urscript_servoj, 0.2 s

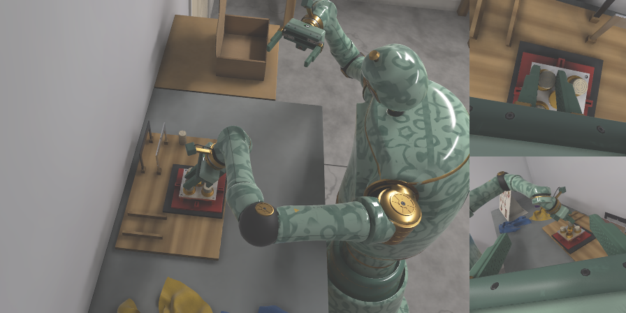R joints 20 54 33 136 -79 78 -40, 371 -235 326, 39 91 -12, 92 -39 -1, 110. L joints 110 25 -105 104 -146 89 63, 590 90 96, 57 4 -82, 7 -100 -1, 22. Torso joints 264. Camera 392 960 1234, 6 -65 -75, -99 -15 6
servoj([0.3424, 0.9388, 0.5773, 2.3655, -1.3861, 1.3594, -0.6993]) # right
rq_move(0) # right
servoj([1.9274, 0.4399, -1.8245, 1.8083, -2.5436, 1.5608, 1.0941]) # left
rq_move(203) # left
set_torso([0.264])

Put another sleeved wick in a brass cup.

servoj([1.9012, 0.4386, -1.8352, 1.8094, -2.5696, 1.5477, 1.1153]) # left
rq_move(254) # left
